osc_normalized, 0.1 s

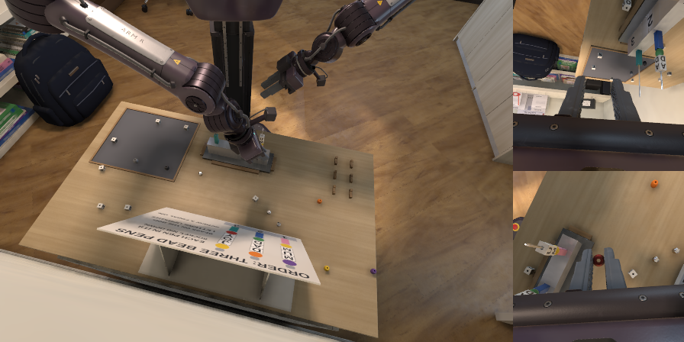R 452 47 213, -8 49 -87, 98 18 1, 14. L 253 78 269, -12 -70 -71, 99 -17 0, 32. Base. Camera 835 -51 786, -49 11 -86, 12 99 5

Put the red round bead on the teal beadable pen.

[-0.054, -0.065, 0.102, 0.000, 0.000, 0.000, 0.99, 0.000, 0.000, 0.000, 0.000, 0.000, 0.000, 0.42, 0.000, 0.000, 0.000]
